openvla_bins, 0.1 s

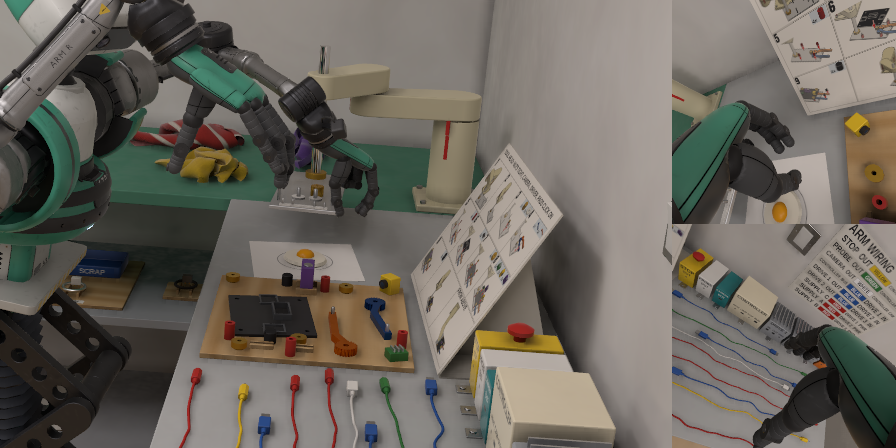R -116 -61 1215, -8 95 31, 99 9 -4, 96, tips 15 -12 123, 21 106 124, 4 106 125, -13 107 122, -28 104 102. L 27 -28 1970, -8 94 32, -88 8 -46, 27, tips 15 -26 125, 24 -68 126, 7 -68 125, -10 -40 66, -21 -39 59. Base. Camera 713, 8 -95 -31

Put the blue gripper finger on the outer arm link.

128 128 128 128 128 128 255 128 128 128 128 128 128 128 128 128 128 128 128 128 128 128 132 138 113 128 133 130 71 128 128 128 128 128 128 128 128 128 128 128 128 128 128 128 128 128 128
